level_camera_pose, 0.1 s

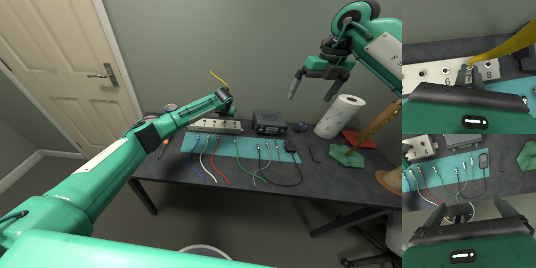R 374 248 441, 0 100 0, 99 0 -12, 110. L 142 504 663, 21 86 47, 91 0 -41, 14. Camera 597, 0 70 72, 100 0 0
R593562360500600500599500488110 L535626416521586547591500459014

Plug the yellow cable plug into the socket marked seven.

L535627416521586547591500459000
